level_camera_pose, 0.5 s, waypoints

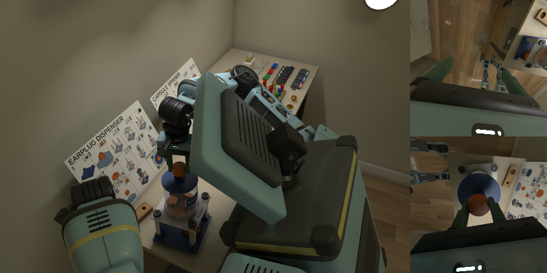R -74 735 749, 1 100 0, -99 1 16, 43. L -199 692 416, 0 100 1, 42 -1 91, 110. Base. Camera 1048, 0 63 78, 100 -1 0
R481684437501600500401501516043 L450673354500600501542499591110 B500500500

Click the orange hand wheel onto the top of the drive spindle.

R481687437500600499401501516033 L450673354500600500542500591110
